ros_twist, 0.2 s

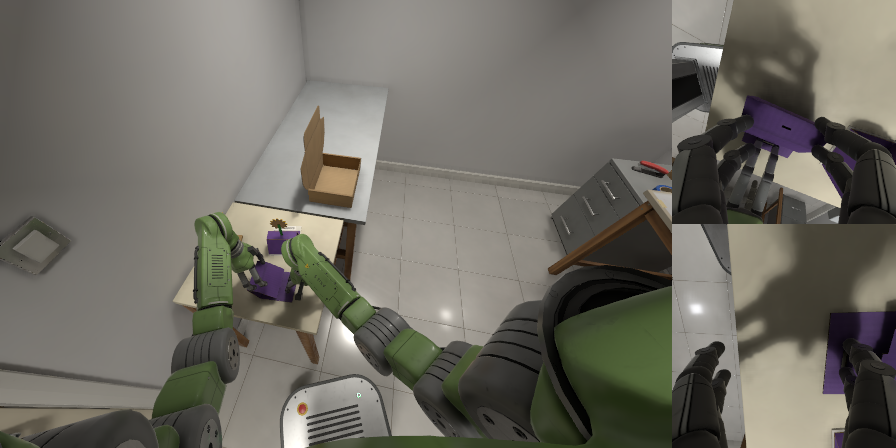R 463 9 17, -1 -3 -100, 32 95 -3, 126, tips 18 -74 147, 18 74 146, -18 74 147, -18 -74 147. L 519 170 81, -7 -21 -98, 99 7 -8, 67, tips 18 42 146, 18 -42 146, -18 -42 147, -18 42 146. Base. Camera 105 -13 850, 59 -12 -80, -20 -98 0

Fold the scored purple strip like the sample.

right_twist: {linear: {x: 0.000, y: 0.000, z: 0.000}, angular: {x: 0.00, y: 0.00, z: 0.00}}
right_gripper: {position: 0.117}
right_thumb: {thumb_x: 0.000, thumb_y: 0.000, thumb_z: 0.000}
right_index: {index_x: 0.000, index_y: 0.000, index_z: 0.000}
right_middle: {middle_x: 0.000, middle_y: 0.000, middle_z: 0.000}
right_ring: {ring_x: 0.000, ring_y: 0.000, ring_z: 0.000}
left_twist: {linear: {x: -0.005, y: -0.013, z: -0.002}, angular: {x: 0.00, y: 0.00, z: 0.00}}
left_gripper: {position: 0.068}
left_thumb: {thumb_x: 0.000, thumb_y: 0.000, thumb_z: 0.000}
left_index: {index_x: 0.000, index_y: 0.000, index_z: 0.000}
left_middle: {middle_x: 0.000, middle_y: 0.000, middle_z: 0.000}
left_ring: {ring_x: 0.000, ring_y: 0.000, ring_z: 0.000}
cmd_vel: {linear: {x: 0.000, y: 0.000}, angular: {z: 0.00}}
